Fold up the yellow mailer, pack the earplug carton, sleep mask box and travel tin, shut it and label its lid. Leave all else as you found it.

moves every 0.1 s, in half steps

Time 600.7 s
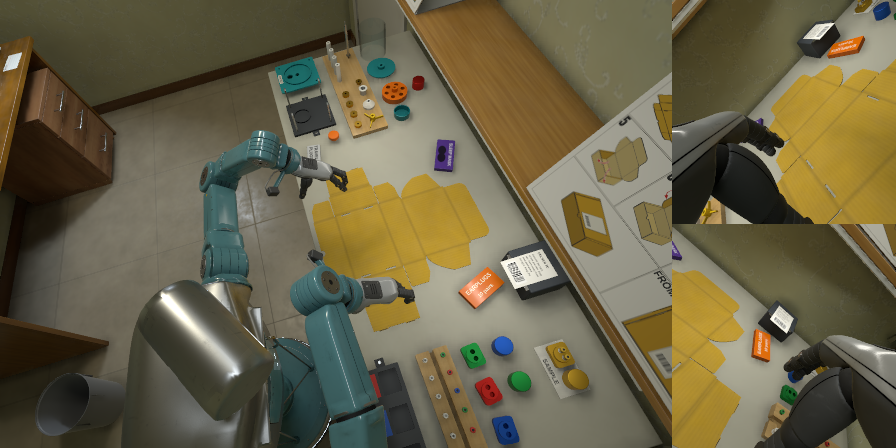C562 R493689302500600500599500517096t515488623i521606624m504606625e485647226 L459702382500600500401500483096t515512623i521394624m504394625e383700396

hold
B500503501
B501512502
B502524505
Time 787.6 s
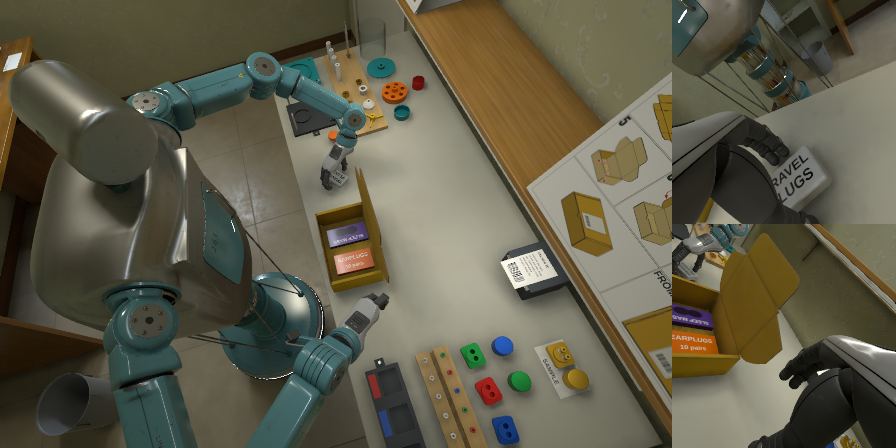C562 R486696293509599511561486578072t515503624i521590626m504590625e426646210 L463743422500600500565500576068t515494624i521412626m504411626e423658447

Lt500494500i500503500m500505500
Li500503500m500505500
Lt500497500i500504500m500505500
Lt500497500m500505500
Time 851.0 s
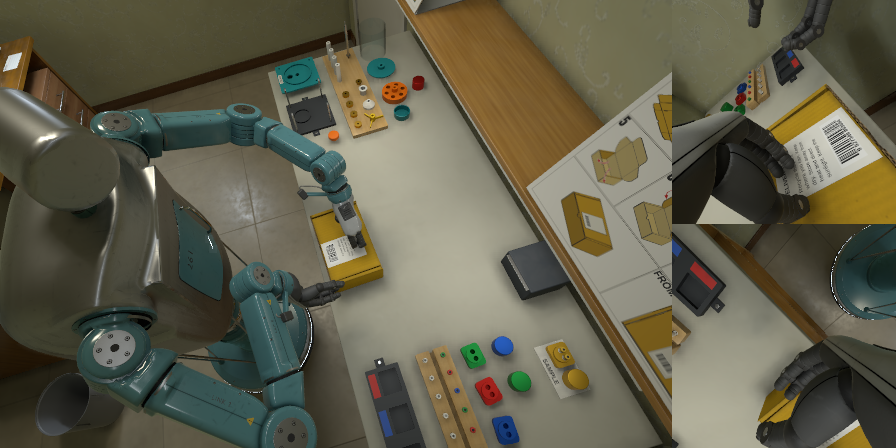C562 R469704313591531527470595491038t515520625i521573625m504573625e451668239 L476724357501600500453500588031t515476625i521430625m504430625e409673421

L507502502
L510502503m501500501
L511502504i500499500
L511502504m501500501
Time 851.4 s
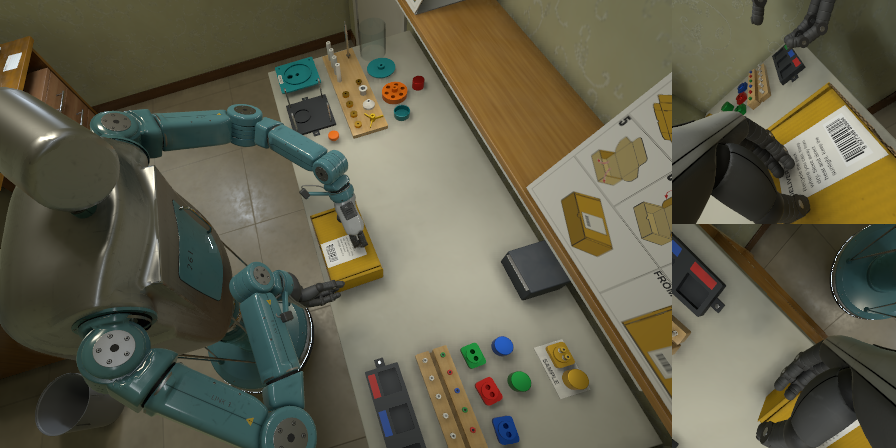C562 R469704313591531527470595491038t515520625i521573625m504573625e451668239 L478724357500600500453501588031t515476625i521430625m504430625e410673420

L508502504
L507502502
Lm499499501
hold
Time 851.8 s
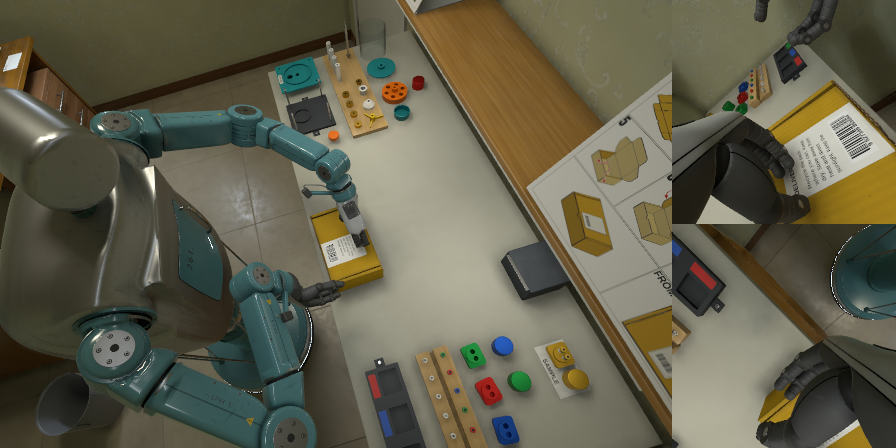C562 R469704313591531527470595491038t515520625i521573625m504573625e451668239 L479724357500600500453501588031t515476625i521430625m505431625e410673419

Lm499498501
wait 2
L499496498m500497501
L494490492
L471488472
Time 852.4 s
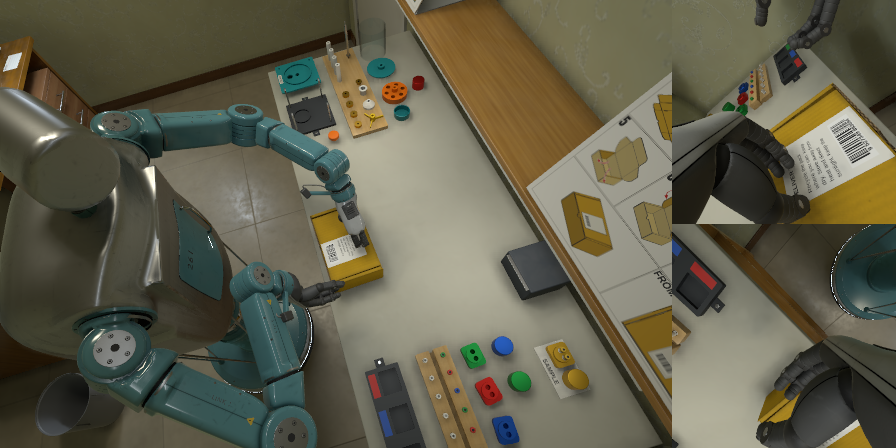C562 R469704313591531527470595491038t515520625i521573625m504573625e451668239 L478723356500600500453500588032t515476625i521430625m504429626e410673419

L450494455m500501500
L451502460m500501499
L470508475
L487514490
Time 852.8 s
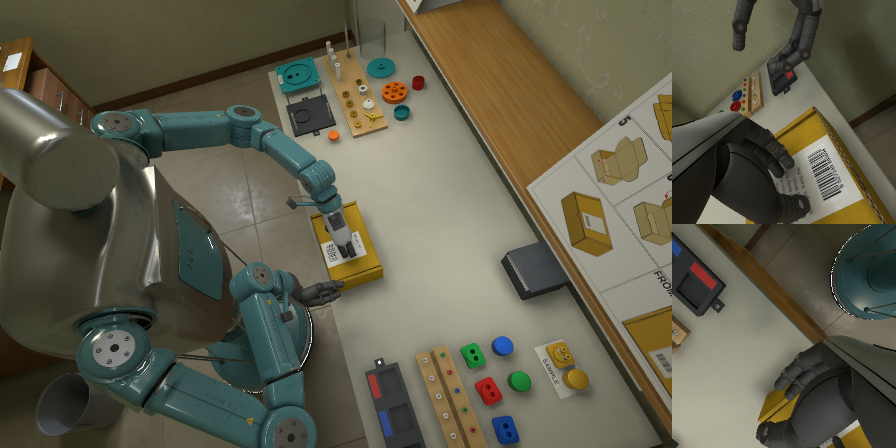C562 R469704313591531527470595491038t515520625i521573625m504573625e451668239 L469724349501600500453500588032t515476625i521430625m504430625e408675421

L496516495
hold
hold
L500496500
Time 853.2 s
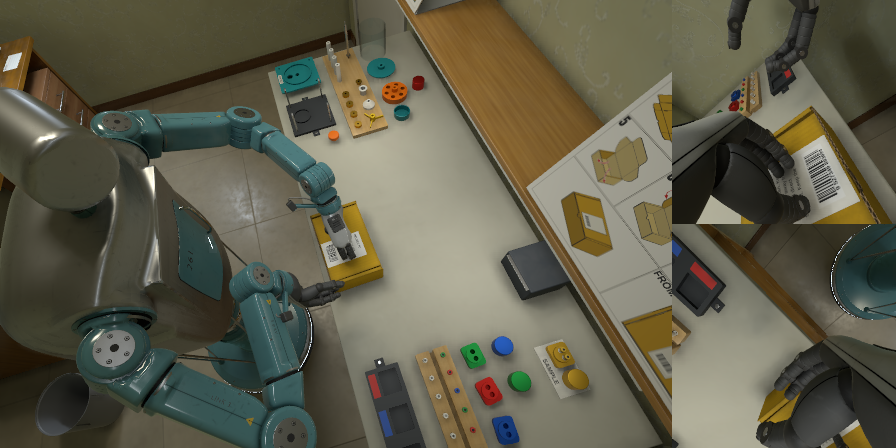C562 R469704313591531527470595491038t515520625i521573625m504573625e451668239 L469725349500600500453500588032t515477625i521430625m504430625e408675420

L496486501
L477484493
L456492486
L459504486
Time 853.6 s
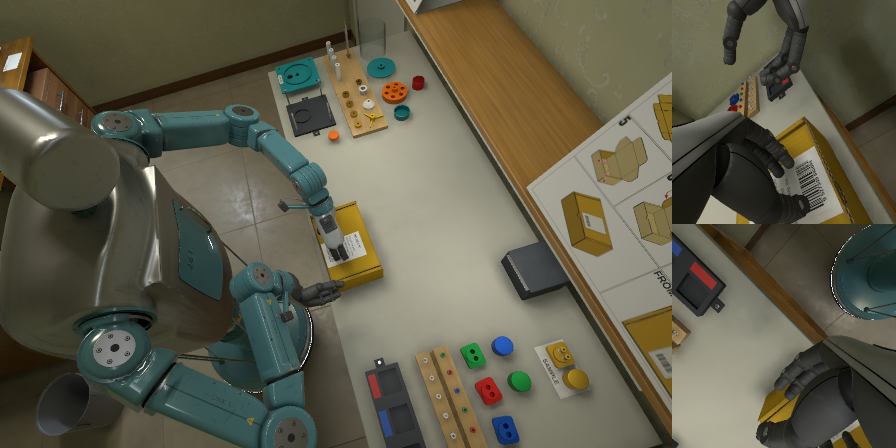C562 R469704313591531527470595491038t515520625i521573625m504573625e451668239 L463723347501600500453500588032t515477625i521430625m504430625e406676422

L474512492
L490516497
L496516498
hold
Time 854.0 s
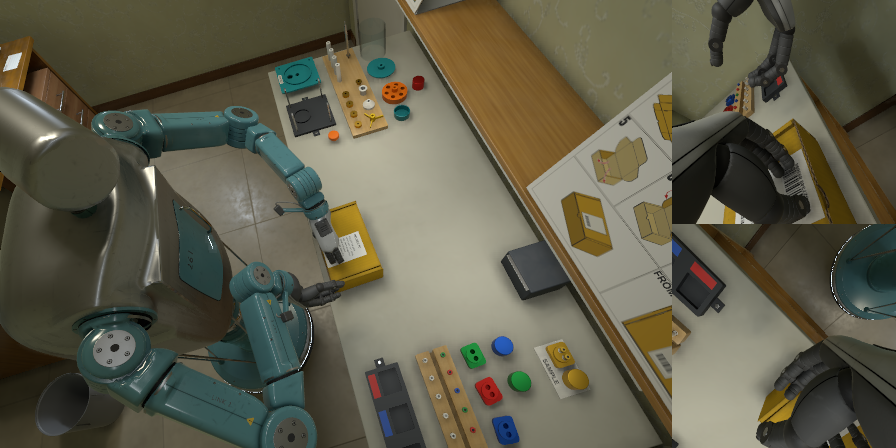C562 R469704313591531527470595491038t515520625i521573625m504573625e451668239 L461725346501600500453500588032t515477625i521430625m504430625e404677423

L503506500
L516504505t501499500
L531504511
L542502515
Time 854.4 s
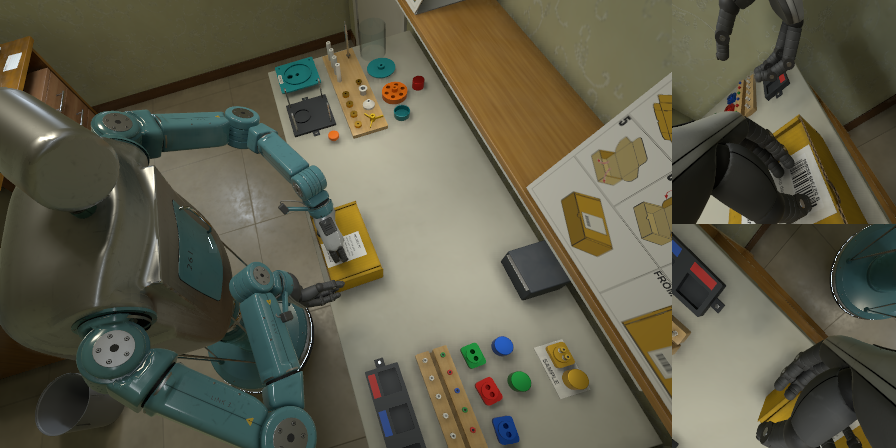C562 R468704313591531527470595491038t515520625i521573625m504573625e451668239 L465725347500600500453500588032t517476625i521430625m504430625e406677422

L546502517m500500501e520484490
L546502517t498499500
L545502516
L542504515t498500500
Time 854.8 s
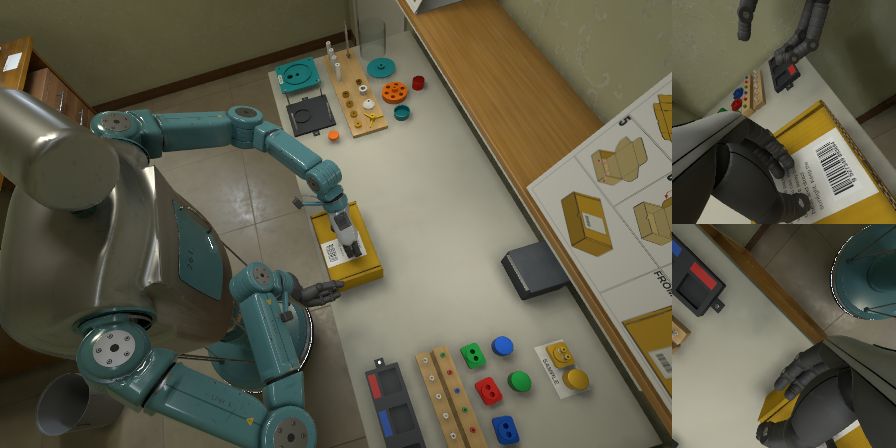C562 R468704313591531527470595491038t515520625i521573625m504573625e451668239 L474725350500600500453500588030t516476625i521430625m504431625e410674419

L537504515
L523506510t498500500m500498501
hold
L505508504t497501499m500497501
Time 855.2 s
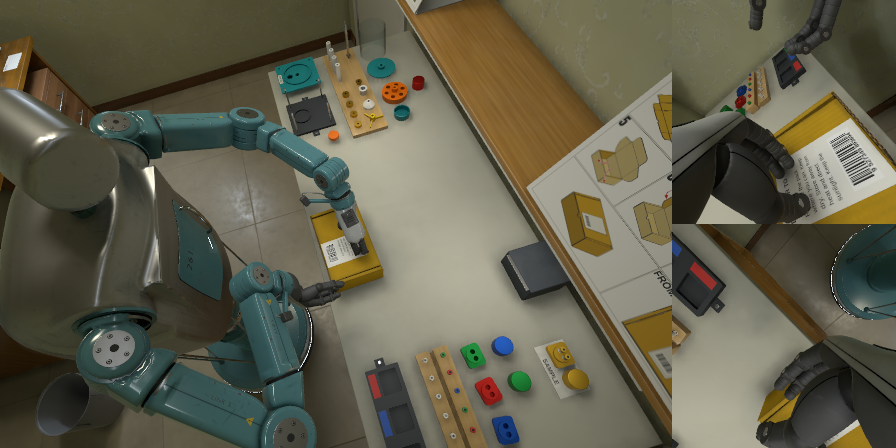C562 R468704313591531527470595491038t515520625i521573625m504573625e451668239 L478724351500600500453500588030t516476624i521430625m504431625e412673417

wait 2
Lm499496501
Lt500501500m499497501
L501506502501500502500t501496500i500503500m499500500
Lt502490499i500506499m500503500
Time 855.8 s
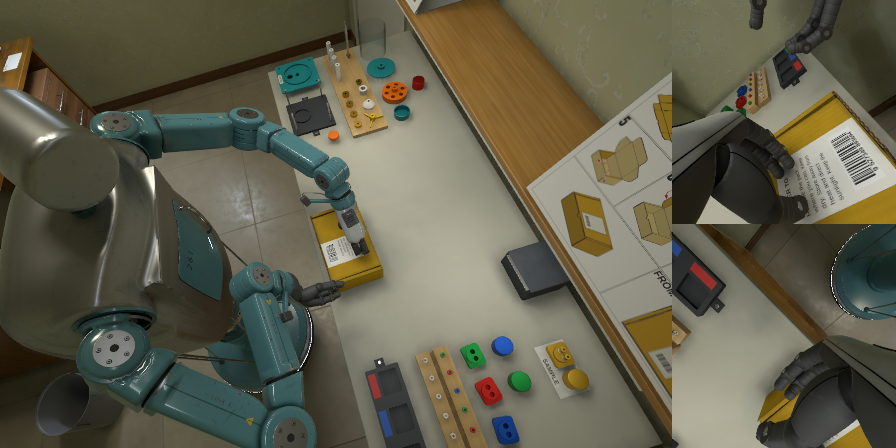C562 R468704313591531527470595491038t515520625i521573625m504573625e451668239 L478725351501600499453501588030t514476624i521430625m504431625e412673417

Lt502486497i499509498m500504499
Rt500494500i500506500m500506500 L498492504t502493499i499505499m501501500
Rt500489500i500512500m500512500 L498462504t500512502i500488502m500488502
Rt500484500i500516500m500516500 L494438515t499531503i501472502m500475501
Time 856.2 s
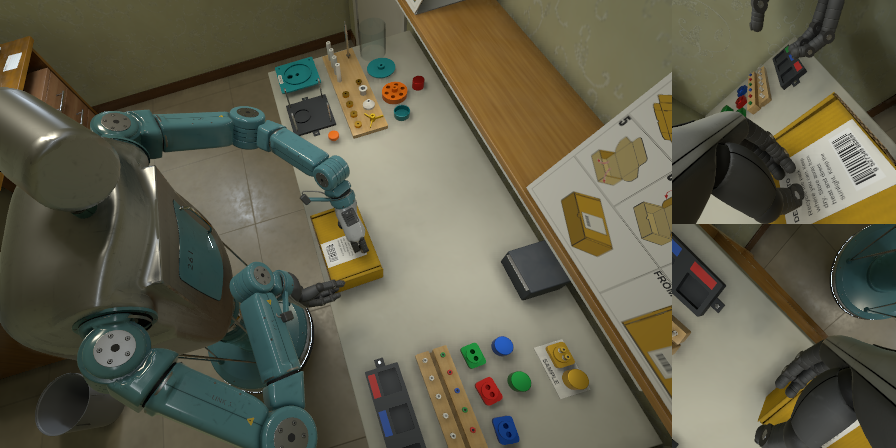C562 R469704313591531527470595491048t515515625i521579625m504579625e451668239 L478722352500600500453500588021t516468623i520434625m504431625e412672417

Rt500482500i500517500m500517500 L481432535t499534502i501470501m500478501
L468438557m500483499
L458448576i500492499
L451456584
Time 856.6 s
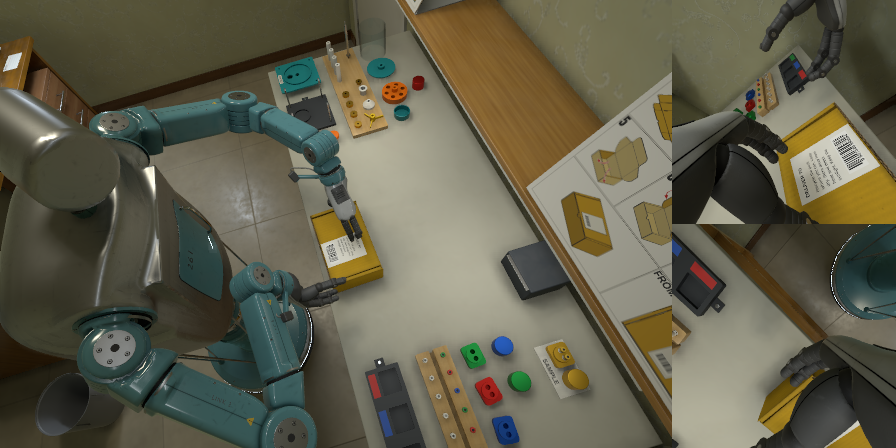C562 R469704313591531527470595491082t515498625i521595625m504595625e451668239 L472709363500600500453500588081t515501625i521404626m504406625e407667429

L450460586m500498500
L452460585e442472565
L452458585e440468559
L461468568e450476544
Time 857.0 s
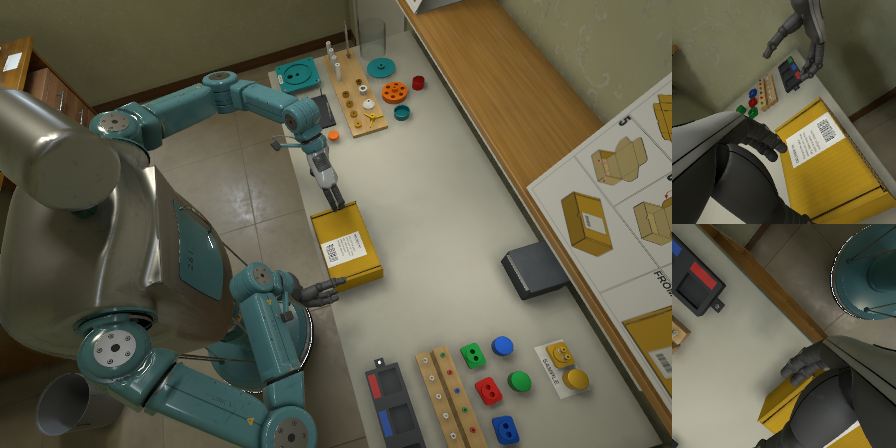C562 R469704313591531527470595491083t515497625i521595625m504596625e451668239 L462700381501600500453500588083t515502625i521404625m504404625e394662443

L480484533
hold
hold
hold
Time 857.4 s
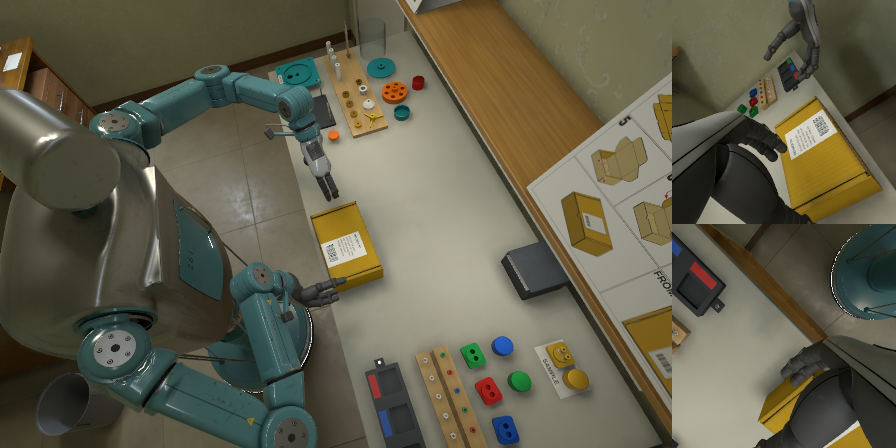C562 R469704313591531527470595491083t515497625i521595625m504596625e451668239 L460698385500600500453500588083t515502625i521404625m504404625e391660445

hold
hold
hold
hold
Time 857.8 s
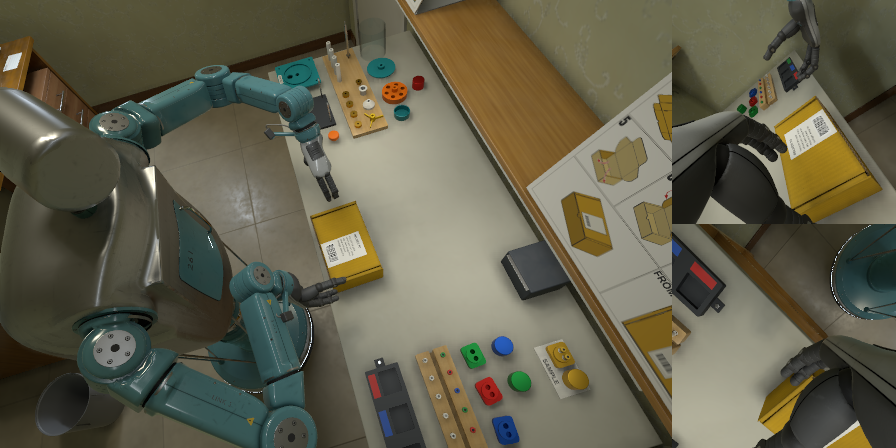C562 R469704313591531527470595491083t515497625i521595625m504596625e451668239 L459698385500600500453500588083t515502625i521404625m504404625e391660445

hold
hold
hold
hold
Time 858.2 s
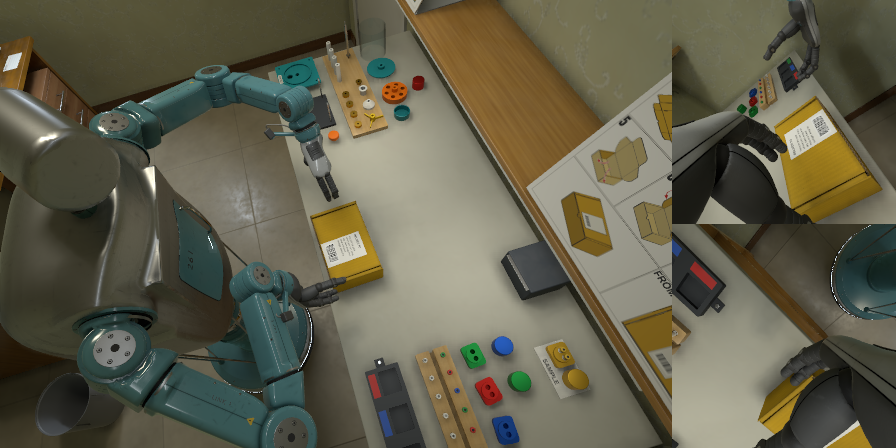C562 R469704313591531527470595491083t515497625i521595625m504596625e451668239 L459698385500600500453500588083t515502625i521404625m504404625e391660445

done
